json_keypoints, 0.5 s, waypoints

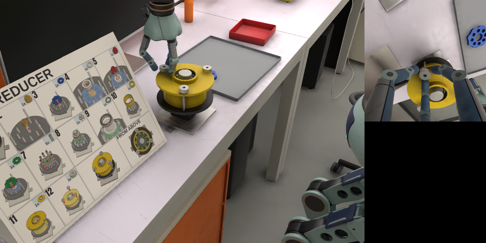R 522 176 138, 0 -1 -100, -82 -57 0, 30, tips 0 -24 147, 20 12 146, -20 11 146. Base. Camera -3 918 657, 42 -67 -61, -85 -53 0
{"arm": {"points": [521.3, 177.2, 258.1, 542.6, 190.5, 138.1, 501.2, 162.0, 138.1], "thumb": [0.0, -23.9, 146.5], "index": [19.7, 11.5, 146.3], "middle": [-19.7, 11.5, 146.3]}, "base": [0.0, 0.0, 0.000]}

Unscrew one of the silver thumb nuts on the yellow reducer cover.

{"arm": {"points": [521.7, 176.5, 258.4, 537.4, 188.6, 138.4, 506.6, 164.0, 138.4], "thumb": [0.0, -16.7, 146.5], "index": [14.4, 8.4, 146.4], "middle": [-14.5, 8.3, 146.4]}}
